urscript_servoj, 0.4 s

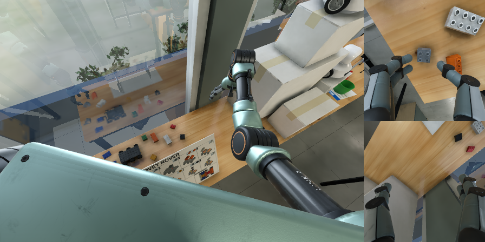R joints 44 -17 58 -12 -102 -81, 615 -90 334, 0 0 -100, 0 100 0, 126, tips 0 -75 146, 12 74 147, -12 74 147. L joints -55 31 96 27 -40 112, 47 402 57, 0 0 -100, 31 -95 0, 47, tips 0 33 146, 12 -31 147, -12 -31 147. Torso joints 924. Base. Camera 117 17 928, 47 11 -87, 24 -97 0
servoj([0.7594, -0.2889, 1.0066, -0.2131, -1.7830, -1.4137]) # right
rq_move(0) # right
set_thumb([0.000, -0.075, 0.146]) # right
set_index([0.012, 0.074, 0.147]) # right
set_middle([-0.012, 0.074, 0.147]) # right
servoj([-0.9563, 0.5366, 1.6694, 0.4760, -0.7003, 1.9595]) # left
rq_move(160) # left
set_thumb([0.000, 0.033, 0.146]) # left
set_index([0.012, -0.031, 0.147]) # left
set_middle([-0.012, -0.031, 0.147]) # left
set_torso([0.924])
set_base([0.000, 0.000, 0.0000])

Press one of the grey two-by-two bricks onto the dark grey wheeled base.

servoj([0.7597, -0.2890, 1.0055, -0.2129, -1.7827, -1.4137]) # right
servoj([-0.9293, 0.5231, 1.6343, 0.4870, -0.6973, 1.9247]) # left
set_base([0.000, 0.000, -0.0001])
